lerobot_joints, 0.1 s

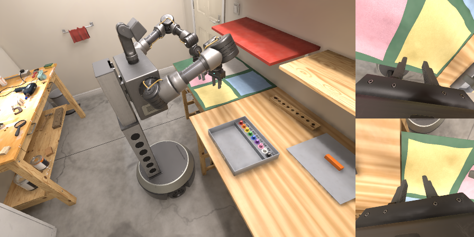R joints 115 14 -115 102 -67 19 -14, 514 -113 136, 1 0 -100, -20 98 0, 40. L joints 108 21 -115 107 -50 12 5, 508 79 96, 1 -29 -96, 13 -95 29, 40. Torso joints 663. Base. Camera -57 -968 860, 20 69 -70, 89 -42 -16
{"right_j1.pos": 114.6, "right_j2.pos": 13.7, "right_j3.pos": -114.6, "right_j4.pos": 101.8, "right_j5.pos": -67.0, "right_j6.pos": 19.3, "right_j7.pos": -14.5, "right_grip.pos": 36, "left_j1.pos": 108.3, "left_j2.pos": 21.0, "left_j3.pos": -115.3, "left_j4.pos": 106.6, "left_j5.pos": -50.2, "left_j6.pos": 11.9, "left_j7.pos": 4.9, "left_grip.pos": 37, "t1.pos": 662.7, "forward.pos": 0.0, "left.pos": 0.0, "turn_left.pos": 0.0}

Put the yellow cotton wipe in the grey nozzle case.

{"right_j1.pos": 113.0, "right_j2.pos": 13.9, "right_j3.pos": -113.9, "right_j4.pos": 101.0, "right_j5.pos": -67.9, "right_j6.pos": 18.3, "right_j7.pos": -6.4, "right_grip.pos": 36, "left_j1.pos": 107.6, "left_j2.pos": 19.5, "left_j3.pos": -115.0, "left_j4.pos": 104.9, "left_j5.pos": -51.7, "left_j6.pos": 11.2, "left_j7.pos": 10.7, "left_grip.pos": 37, "t1.pos": 662.7, "forward.pos": 0.0, "left.pos": 0.0, "turn_left.pos": 0.0}
